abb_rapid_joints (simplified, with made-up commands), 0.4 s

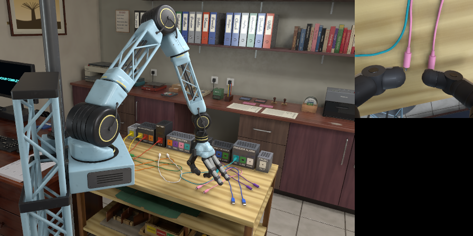R joints -40 43 -23 125 38 18 47, 558 159 870, 5 -8 -100, 48 -87 9, 20, tips 0 -23 158, 30 123 159, 0 20 160, -30 125 157. Torso joints 585. Base. Camera -9 -986 1565, 33 89 -31, 94 -34 4
MoveAbsJ [-40.4,42.9,-23.5,124.7,38.0,17.5,47.2], v10, fine, tool0;
g_MoveTo 19.5;
Set_thumb [0.0,-22.6,157.6];
Set_index [30.3,122.8,158.8];
Set_middle [0.0,20.3,159.9];
Set_ring [-30.3,124.8,157.0];
Set_torso [584.5];
Set_base [0.0,0.0,0.0];

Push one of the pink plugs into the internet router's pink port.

MoveAbsJ [-40.1,43.6,-23.2,125.0,39.8,16.9,49.0], v30, fine, tool0;
Set_thumb [0.0,-22.4,157.7];
Set_index [30.3,125.0,157.2];
Set_middle [0.0,20.2,159.8];
Set_ring [-30.3,124.9,156.5];
